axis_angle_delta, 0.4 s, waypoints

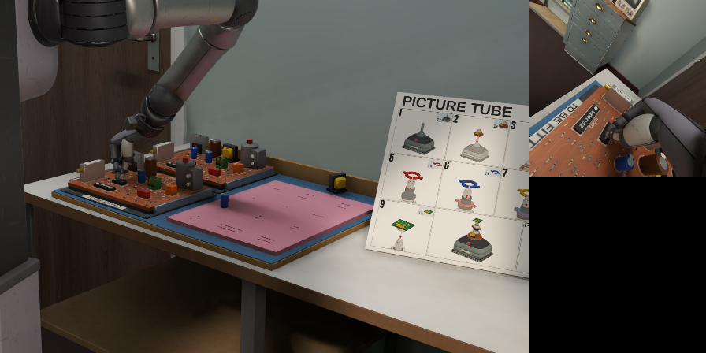R 434 -1 51, -16 7 -98, 39 92 0, 0, tips 12 34 105, 14 42 105, 6 37 62, -9 34 55. Base. Camera -1056 -800 550, 91 30 -28, 32 -95 3

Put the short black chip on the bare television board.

position: -0.2 0.0 -1.4; rotation: -0.25 0.81 0.53 0.1; thumb: 0.4 2.8 -1.5; index: 0.6 -2.7 -1.6; middle: 0.0 0.0 -0.5; ring: 0.0 0.0 -0.4
base: 0.0 0.0 0.0
